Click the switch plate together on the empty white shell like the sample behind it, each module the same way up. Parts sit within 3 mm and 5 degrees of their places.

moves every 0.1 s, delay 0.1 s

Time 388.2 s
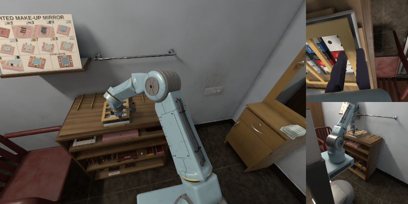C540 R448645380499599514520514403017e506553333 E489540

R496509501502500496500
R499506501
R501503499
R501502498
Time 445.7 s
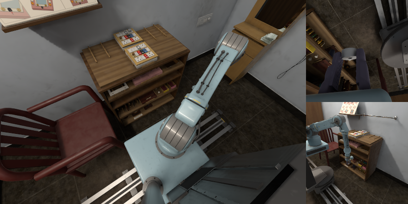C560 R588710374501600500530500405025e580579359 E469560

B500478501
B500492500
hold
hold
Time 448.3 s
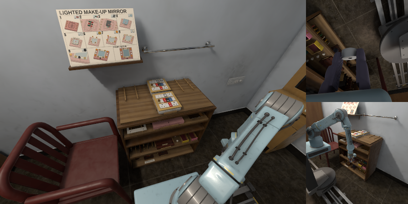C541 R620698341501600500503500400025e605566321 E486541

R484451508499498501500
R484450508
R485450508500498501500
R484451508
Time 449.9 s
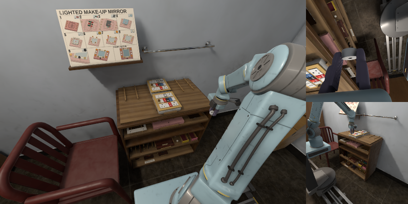C541 R582625368501600500517500401025e564529303 E486541

R463500538500497500500
R463503538500497500500
R464505538
R464505538500498500500
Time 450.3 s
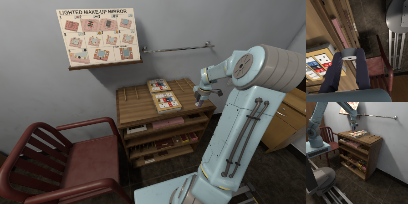C541 R566625385500600499521499402025e562534316 E486541

R464505537501497500500
R467505534501497500500
R471504531500498500500
R478503523
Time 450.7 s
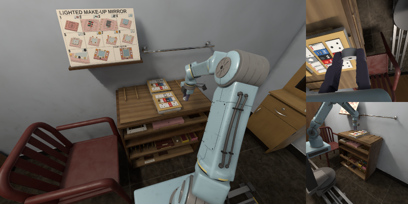C541 R551627400500600500524500403025e557541329 E486541

R486502514500499500500
R494500506
hold
R501500500
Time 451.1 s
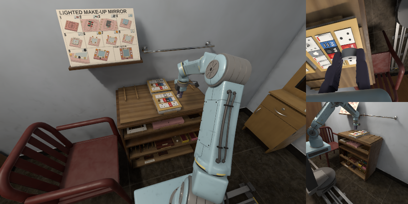C541 R546628406500600499525499403025e556544332 E486541

hold
hold
hold
R497496500
R493493500500504501500
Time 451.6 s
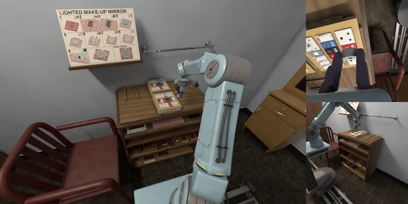C541 R546628406500600499525499403025e556543332 E486541

R486497501498515504500
R479505502495526507500
R472510503493533509500
R467510503492536510500
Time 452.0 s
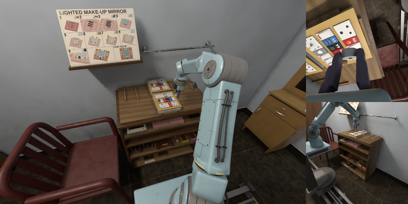C541 R537628406490599495491494401025e553545335 E486541

R466511503492537510500
R466511504491537510500
R465511503487537509500
R466511503484536508500
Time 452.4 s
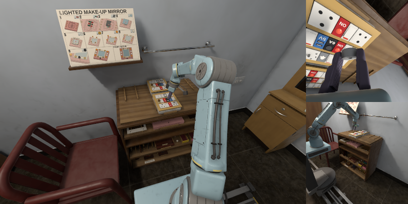C541 R524632408474596492447479418025e549549340 E486541

R465511503483536508500
R466511503483536508500
R466511504482535507500
R467511504481534507500
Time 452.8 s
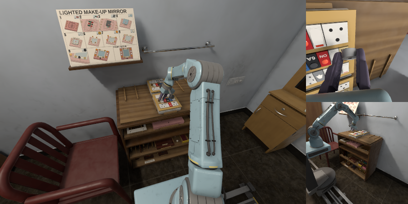C541 R507638409455588486416453472025e544555345 E486541

R466512503478533506500
R465511503476531506500
R465511503475531506500
R466511503474530506500
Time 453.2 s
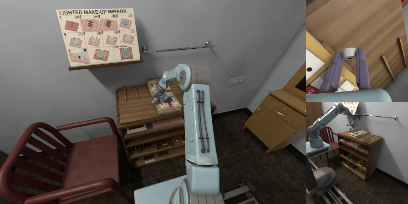C541 R494642411442579483419446523025e537561351 E486541

R466512503473529505500
R465514503471527504500
R466515503469525504500
R467515504469524505500
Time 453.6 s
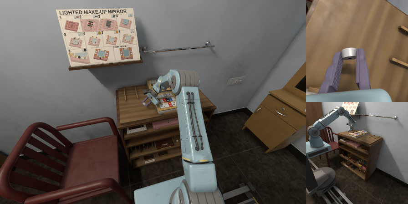C541 R479648412429567480444463574025e530571356 E486541

R470514503472522504500
R474512502476518503500
R484509502484512502500
R492508501491507502500
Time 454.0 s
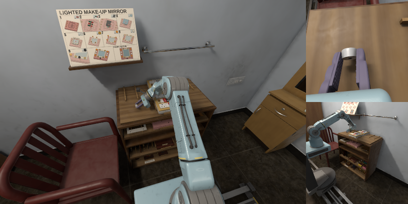C541 R467654413419554478471495596025e524579360 E486541

R497507500
R498508500
R499505500500500500500
hold
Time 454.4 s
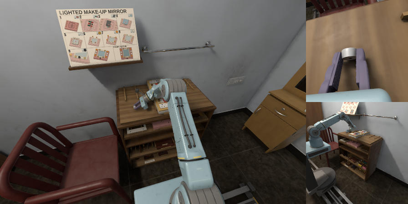C541 R465657413417552479475500597025e524581361 E486541

hold
R500501500500500499510
hold
hold
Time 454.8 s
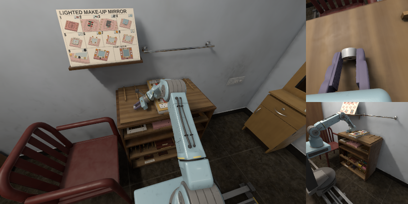C541 R465657413417552479476500597031e524581361 E486541

hold
R500496500
R500490500
R500484500501500496500
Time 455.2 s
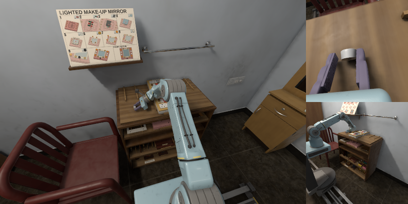C541 R465656413418553479476500597035e524580360 E486541

R499481500503500489500
R497484499506500479503
R497492499508500469500
R497498499510500462500
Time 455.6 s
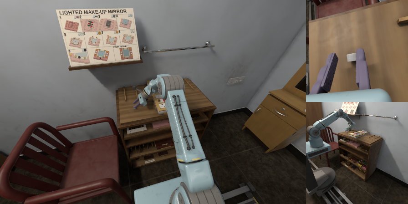C541 R465649413432571483475500597038e513569353 E486541

R497500500511500460500
R497500501511500460500
R497501501510500459500
R496501500510500459500
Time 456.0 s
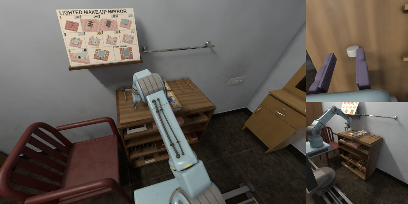C541 R464649413483598496475499597038e489569341 E486541

R497502500511500460500
R497502500511500461500
R496501500510500463500
R497501500508500470500
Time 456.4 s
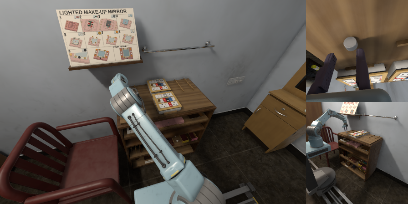C541 R462649414545588512474500597038e469584334 E486541

R498502500506500480500
R500501500503500489500
R500501500501500495500
hold
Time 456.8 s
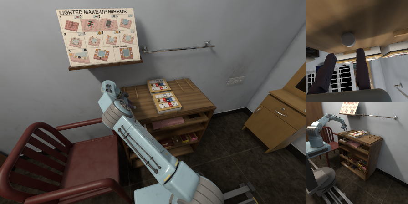C541 R462649414562577517474500597038e463593332 E486541

hold
hold
R504503502499499502500
R508507503499499504500
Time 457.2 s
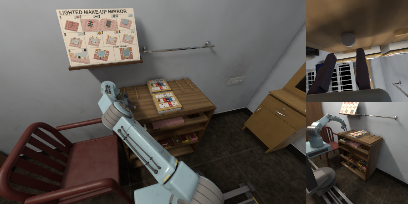C541 R462650414561577517473500596038e464593332 E486541

R508509503499499503500
R504509501
R503510501
R503510501
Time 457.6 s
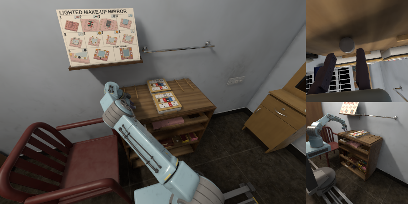C541 R465653415559579517473500596038e464592333 E486541

R503510501
R503509500
R502505499
R501502498
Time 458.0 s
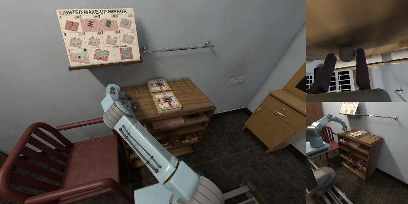C541 R466657415559579517473500596038e464593333 E486541

hold
hold
hold
R500499500500500500479
hold
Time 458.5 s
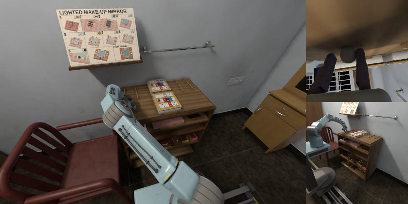C541 R466657414559579517473500596038e464593333 E486541

hold
hold
hold
hold
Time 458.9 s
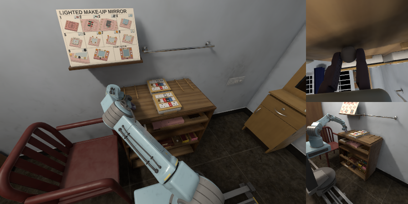C541 R466657414559579517473500596025e464593333 E486541

hold
hold
R500496500500500502500
R500493499499500505500
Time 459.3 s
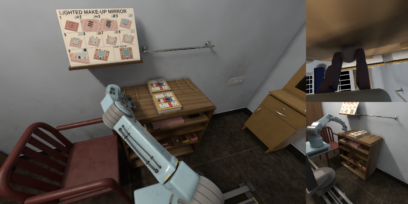C541 R466656414558580517473500596025e464592333 E486541

R500494499496500515500
R500498500492500526500
R501499500490501534500
R499501500490500537500
